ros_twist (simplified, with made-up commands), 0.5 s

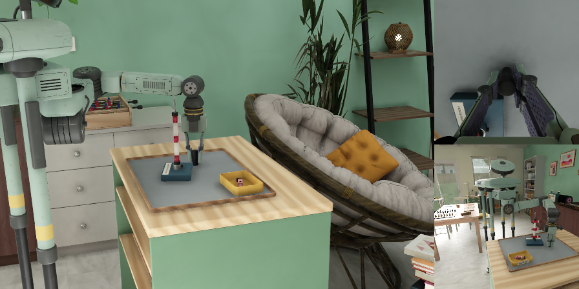R 699 72 38, 0 0 -100, 83 -56 0, 20. Base. Camera -270 -1560 615, 52 81 -27, 83 -55 -2

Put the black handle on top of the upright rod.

twist: {linear: {x: -0.003, y: -0.001, z: 0.168}, angular: {x: 0.00, y: 0.00, z: 0.00}}
gripper: {position: 0.000}
cmd_vel: {linear: {x: 0.000, y: 0.000}, angular: {z: 0.000}}
